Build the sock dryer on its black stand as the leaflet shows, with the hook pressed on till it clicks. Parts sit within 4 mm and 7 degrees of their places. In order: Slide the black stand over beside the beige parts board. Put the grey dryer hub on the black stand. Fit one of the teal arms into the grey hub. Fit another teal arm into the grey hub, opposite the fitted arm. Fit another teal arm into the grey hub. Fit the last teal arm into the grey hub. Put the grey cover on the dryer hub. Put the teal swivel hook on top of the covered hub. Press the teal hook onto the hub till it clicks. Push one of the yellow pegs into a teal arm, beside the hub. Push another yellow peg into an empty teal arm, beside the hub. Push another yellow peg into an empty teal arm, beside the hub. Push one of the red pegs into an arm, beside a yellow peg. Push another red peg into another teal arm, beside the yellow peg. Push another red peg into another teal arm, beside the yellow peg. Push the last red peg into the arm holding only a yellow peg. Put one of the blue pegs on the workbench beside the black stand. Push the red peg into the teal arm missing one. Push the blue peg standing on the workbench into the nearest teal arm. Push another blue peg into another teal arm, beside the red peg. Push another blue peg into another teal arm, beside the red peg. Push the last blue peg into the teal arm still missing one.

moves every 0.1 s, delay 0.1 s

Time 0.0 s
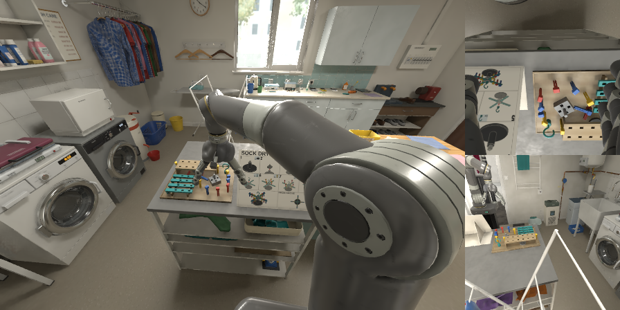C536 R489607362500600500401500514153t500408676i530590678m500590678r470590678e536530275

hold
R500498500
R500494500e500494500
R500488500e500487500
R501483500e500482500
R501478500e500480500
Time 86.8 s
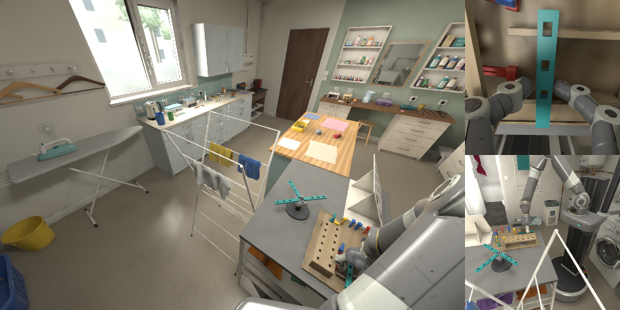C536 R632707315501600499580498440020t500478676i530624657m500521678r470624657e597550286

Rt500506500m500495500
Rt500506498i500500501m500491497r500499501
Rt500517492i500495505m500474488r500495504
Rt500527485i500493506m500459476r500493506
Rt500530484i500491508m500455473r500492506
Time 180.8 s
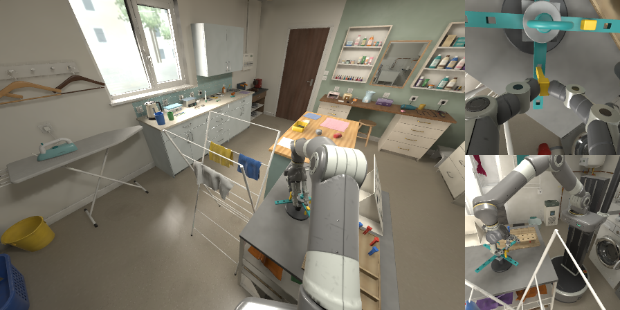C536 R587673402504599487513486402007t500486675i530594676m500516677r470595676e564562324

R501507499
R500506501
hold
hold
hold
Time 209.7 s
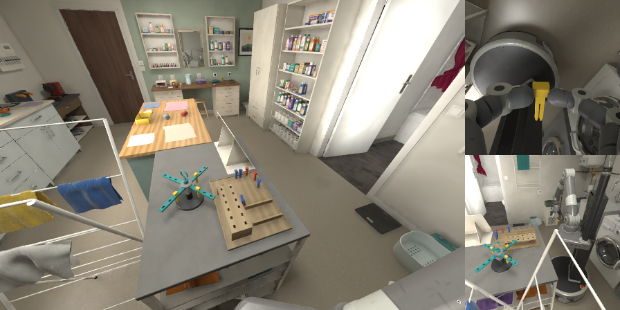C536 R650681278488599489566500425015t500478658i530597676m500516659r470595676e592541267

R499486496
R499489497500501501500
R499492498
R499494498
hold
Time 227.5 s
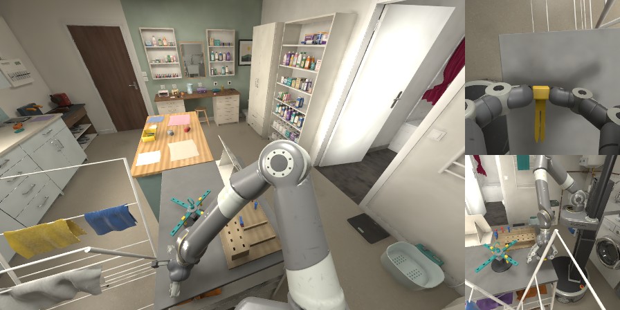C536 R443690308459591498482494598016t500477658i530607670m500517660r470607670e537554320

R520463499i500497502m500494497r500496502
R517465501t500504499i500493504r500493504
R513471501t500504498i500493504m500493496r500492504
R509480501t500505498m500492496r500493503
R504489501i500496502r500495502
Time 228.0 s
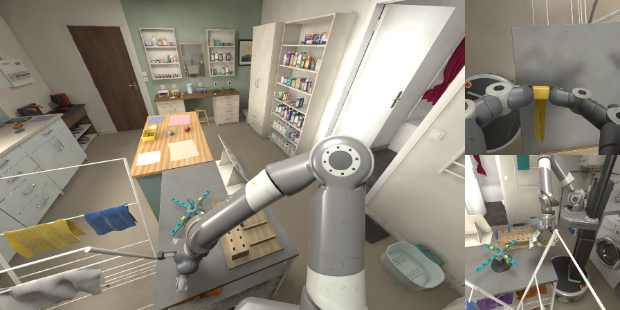C536 R452673308459591498481494598015t500478658i530599675m500516660r470597675e558550314

R501496500i500497501
Rt500504498i500497501m500494497r500498501
Rt500502499i500499500m500496498r500500501
Ri500504498r500505498
R505501503i500507496r500508496
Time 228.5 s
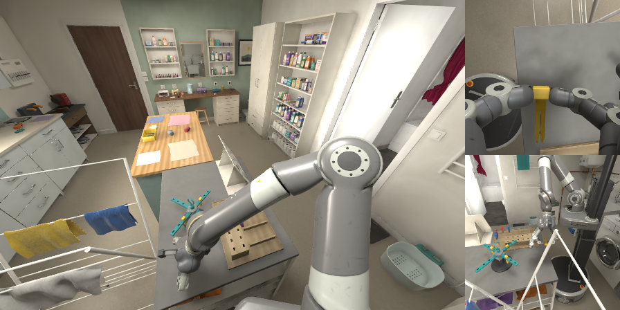C536 R452673308460591497481495598016t500478658i530597675m500517660r470597675e560551315

R514503509500499500500i500508496m500496498r500508496
R526505516499498500500i500507497r500506497
R538507523499497501500i500504498
R543508526499497501500i500500499m500495498r500500499e556527501
R544508526500497501500t500503499i500497501m500494498r500497501e555528496
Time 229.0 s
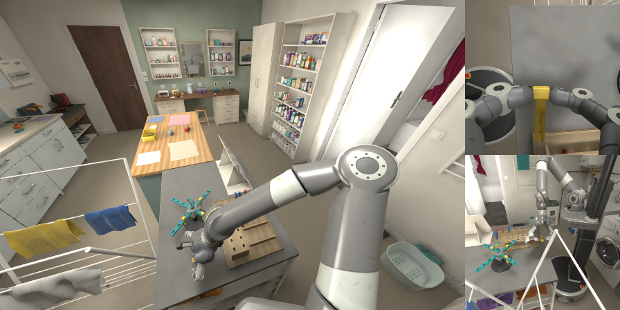C536 R468675318459591495477495597016t500478658i530605671m500517660r470605671e580561317

R543508526500497501500i500494503m500494497r500494503e553531493
R544509527499497500500t500504498i500494503m500493496r500494503e550531489
R544511527499497500500t500505498i500494503m500492496r500494503
R541514527500497500500i500495503r500495502
R535518524500498500500r500497502
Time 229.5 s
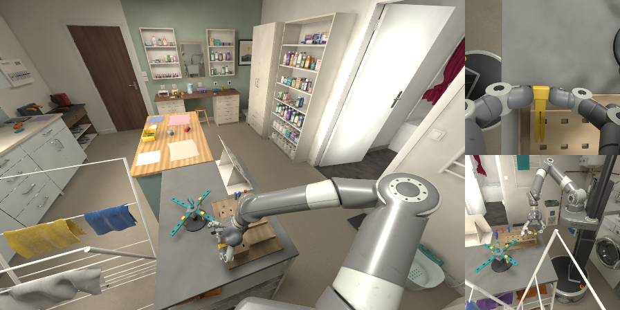C536 R494682334457590491471495596015t500478658i530597675m500516660r470596675e608579311

R527521521r500498501
R521524518500499499500
R516526516
R512523513
R507516508
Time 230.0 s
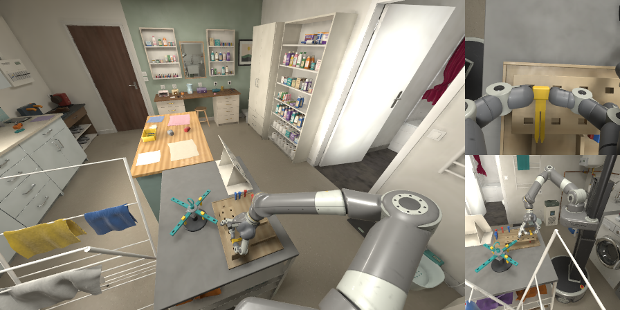C536 R503694342457590490470496595015t500478658i530595676m500516660r470595676e615592311

R504509504
hold
hold
hold
hold
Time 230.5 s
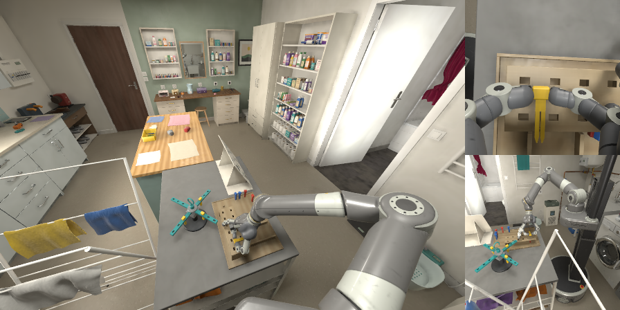C536 R504696344457590492469494595015t500478658i530595676m500516660r470597675e615593311

hold
R500505501
R501509501
R501511500
R501512501
hold
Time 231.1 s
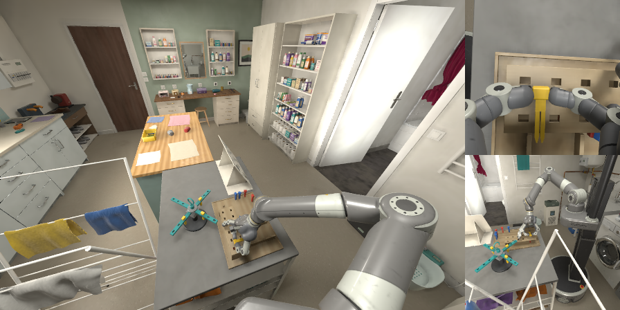C536 R504698344457590495469490595015t500478658i530595676m500516660r470600673e615593312

R501509503t500503499i500499500m500494498r500496502
Rt500501499i500499500m500498499r500499501
Rt500499500i500501500m500501500r500501500
Rt500498500i500501500m500502500
Rt500497500m500503500r500497501
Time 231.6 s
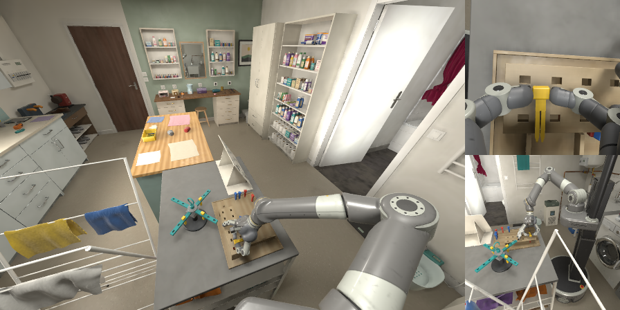C536 R504698344457590495469490595018t500477658i530596676m500518660r470605670e616593311

Rt500495500m500504499r500495502
Rt500495500i500514492m500507500r500505497
Rt500497500i500517490r500513492
Rt500499500i500519489r500515490
Ri500515489r500510492
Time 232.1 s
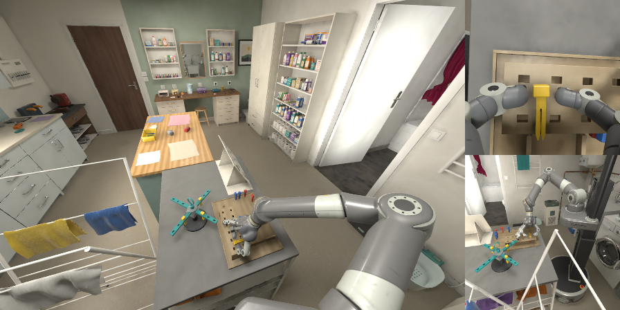C536 R505699344457590493470493595030t500472657i530612667m500525660r470619661e615594312

Ri500512491r500509492
Rr500508493
Ri500504496r500504496
Rr500498502
Ri500502498
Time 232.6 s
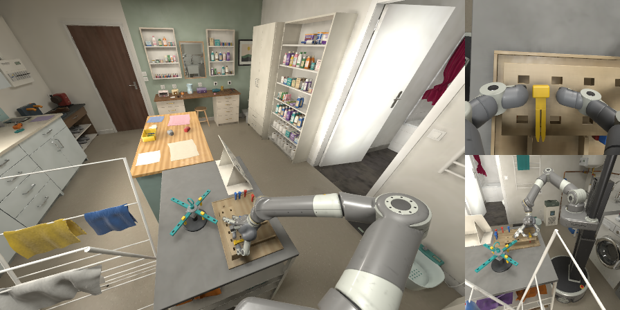C536 R505700344457590491470495595031t500472658i530621660m500526660r470628654e615595313

R500500500500500499500r500497503
R499499500502500494500
R499499499504500489500
R498499499505500485500
R498499499506500482500
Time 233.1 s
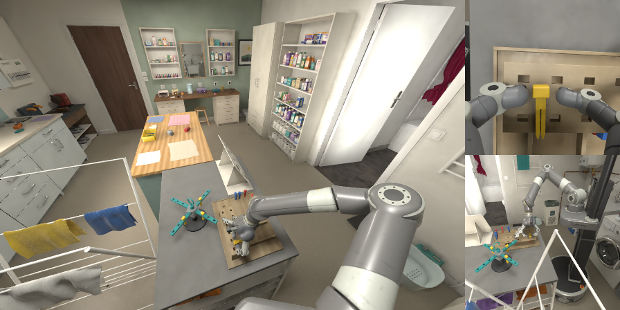C536 R505700344471596495469495595031t500472658i530623659m500526660r470625657e604583317

R498498499507499480500
R498498499507499480500
R498499500507499480500
R499500500507499479500
R499500500507499479500
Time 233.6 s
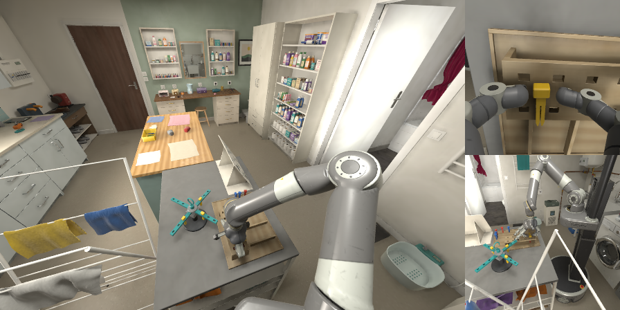C536 R505699344509599508467495594031t500472658i530623659m500526660r470625657e571564325

R499500500507499481500
R500500500506499484500
R500501500504500488500
R500504500502500493500
R500506499
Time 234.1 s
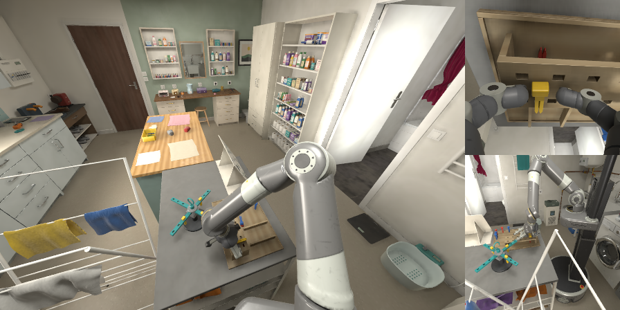C536 R505700344533593517465495594031t500472658i530623658m500526660r470625657e548563328

Ri500502498
Rt500500501
R500503500
Ri500502498
hold
R501503499t500499502
Rm500499500
R501503498t500504501i500501499m500495500
hold
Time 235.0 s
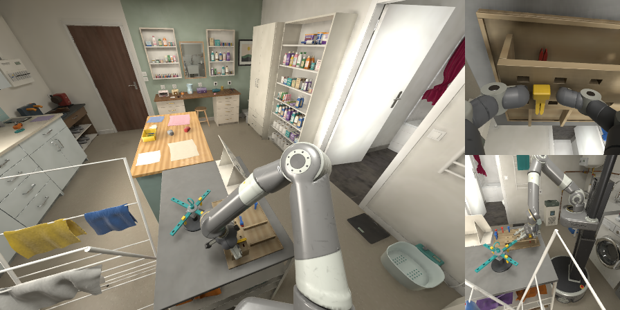C536 R505700344534593518465495593027t500474657i530624657m500524660r470625657e548563328

Rm500495500
Rt500503501m500495500
Rm500495500
Rt500503501m500495500
Rt500499500m500499499
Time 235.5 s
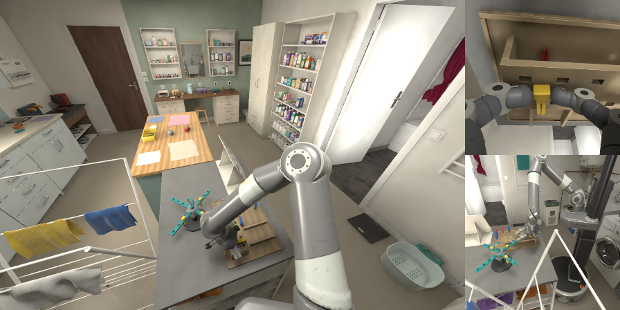C536 R505700344534593517465495593018t500477657i530624657m500518661r470625657e548563328

Rt500500499i500499501m500497498r500498502
Rt500502499i500495504m500494496r500493506
Rt500504499i500491508m500493496r500493506
R501501500m500494497r500492506
R501499500t500505499i500493506m500493497r500492506
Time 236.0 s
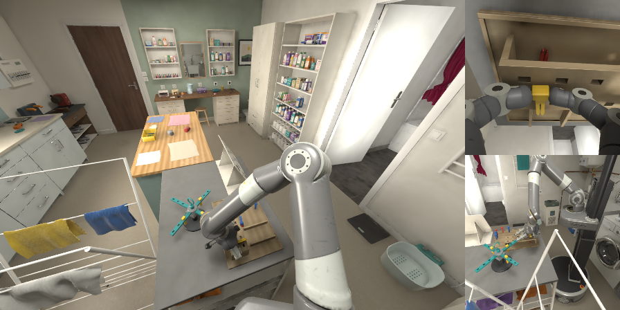C536 R505700344533593518464495593016t500477656i530623659m500516659r470619662e548563328

R501496499i500492507m500493498r500492506
R501494499i500491507r500492505
R501492499498500503500t500503499i500490507m500494497r500492505
R502490500495500510500i500493505m500495498r500492505e535495492
R503488500493500515500m500494497r500492505e545492486
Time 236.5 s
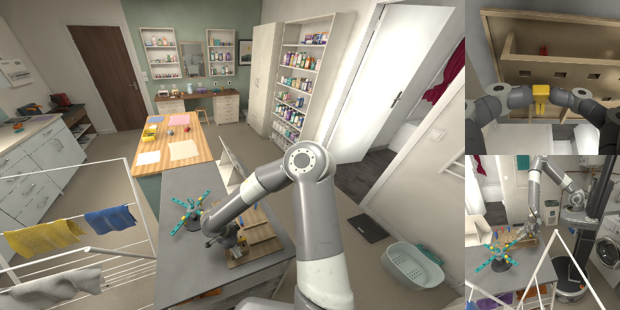C536 R506696343527595515465495593016t500478657i530607671m500516660r470605671e556560325

R503487501493500517500r500493504
R500486500493500518500t500504499m500492496
R498486500493500519500
R499487500493501520500i500502498r500498501
R499487500492501521500
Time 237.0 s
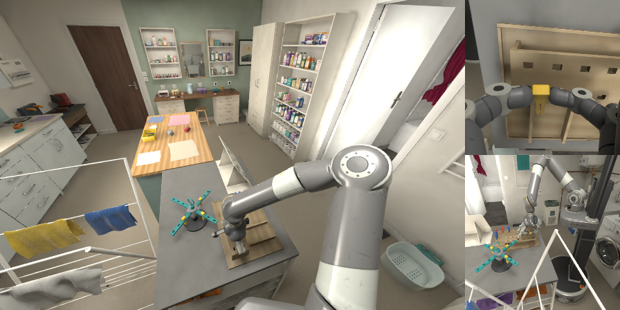C536 R505690343497600504466496594015t500478657i530606672m500516660r470599675e584561315

R498487500492500521500
R497489500493500520500
R497492500493500519500
R497497500493500520500
R498501500493501521500
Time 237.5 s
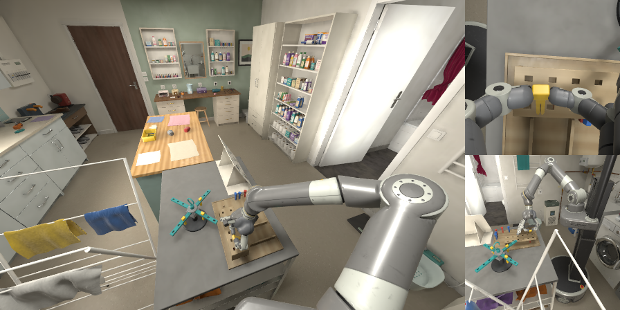C536 R502684343461592490467496594015t500478657i530602674m500516660r470598675e613584308

R499502500492501521500
R499503500492500521500
R499504500492500521500
R499504500492500520500
R499505499493500520500
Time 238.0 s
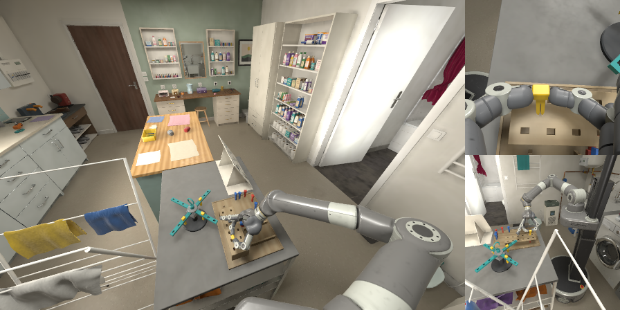C536 R501685342429567479469497595015t500478657i530602674m500516660r470598676e629621299

R498505499494500518500
R499503499495500513500
R499502500496500508500e499531492
R499501500498500504500t500503499i500506496m500494498r500499500
Rt500502500i500507495m500497499r500500499
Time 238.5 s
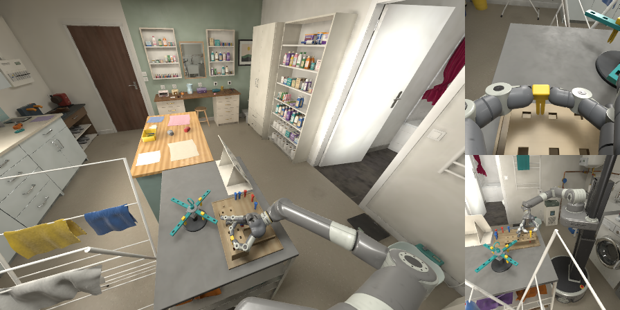C536 R500686342414544474470498595015t500478657i530602674m500516660r470597676e631643293

Ri500510494r500504498
Ri500511493r500507496
R502500501t500502499i500510493r500507496
R509500503499500500500i500507495r500506497e501509494
R516500506e501517489
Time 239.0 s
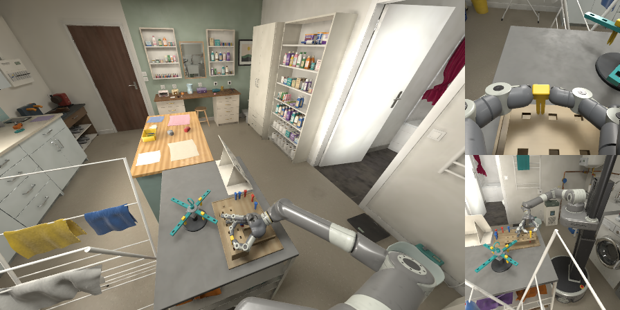C536 R501686342414544474470498595016t500477658i530611669m500517661r470603672e631644292

R519500507498500501500e500518489
R519501507e499518490
R516501506498500500500m500496498e497520492
R513502505i500501499r500499500e496519494
R507504503499499500500e496515497
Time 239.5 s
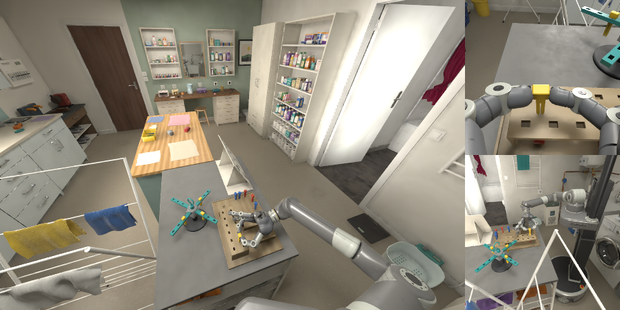C536 R511686346414542473471501596016t500477658i530612667m500517661r470606671e630655286

R502504501e496511499
Ri500504497
Rr500501499
Rm500497498
hold
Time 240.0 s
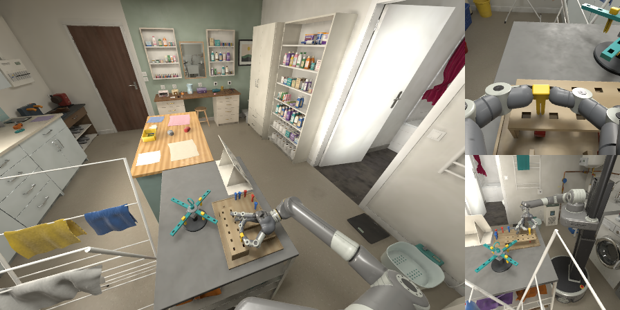C536 R512687346414542472470502595016t500477658i530611668m500517661r470606670e629658286

hold
R500501500
hold
Rr500501500
R500500500t500501499i500502498m500497499
Rt500501500i500501500m500499500r500499500
Rt500499500i500501500m500501500r500499500
